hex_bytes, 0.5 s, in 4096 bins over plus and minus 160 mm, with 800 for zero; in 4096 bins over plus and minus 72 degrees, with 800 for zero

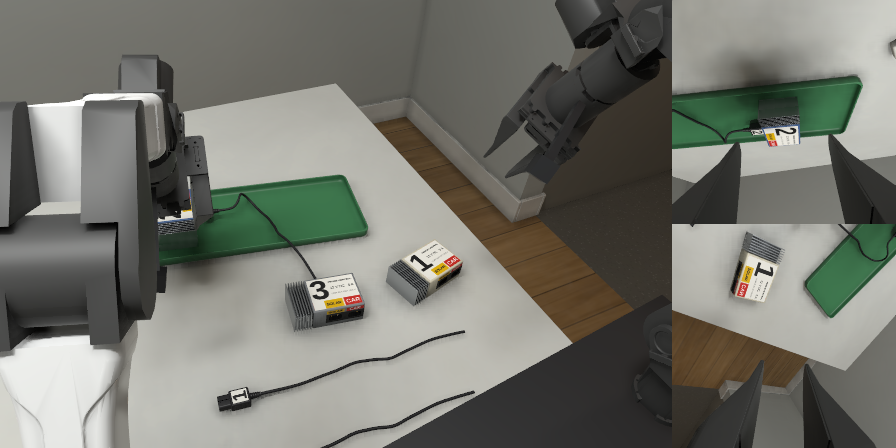R 236 427 592, -28 85 44, -76 -48 44, 34. L -188 545 566, -14 83 54, -97 0 -25, 75. Camera 667, 5 68 73, 100 -7 0

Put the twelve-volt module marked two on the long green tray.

done
